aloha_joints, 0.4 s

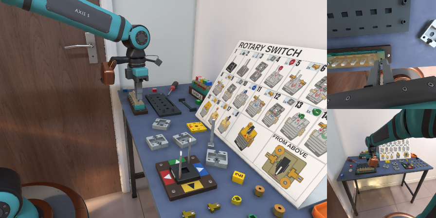R joints -26 -5 117 0 68 -170, 528 227 851, 0 0 -100, 28 -96 0, 8. Camera 488 -516 1119, 17 90 -40, 98 -19 0
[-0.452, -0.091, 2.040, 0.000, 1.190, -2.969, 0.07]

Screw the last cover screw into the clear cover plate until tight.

[-0.452, -0.087, 2.058, 0.000, 1.169, -2.969, 0.00]
